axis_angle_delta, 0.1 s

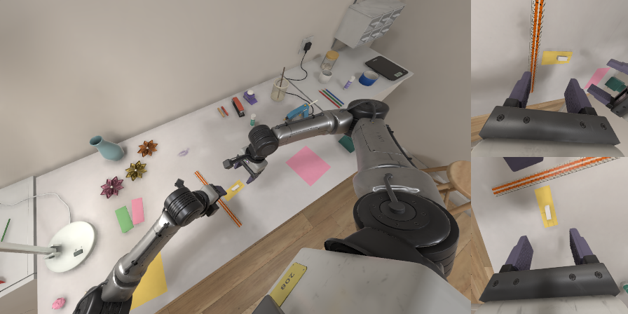R 346 -221 113, 3 34 -94, 100 -9 0, 65. L 349 -78 106, 0 -47 -88, 0 -88 47, 60. Base. Camera 207 -43 672, 34 -31 -89, -68 -73 0

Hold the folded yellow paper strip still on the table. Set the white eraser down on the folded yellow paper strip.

done
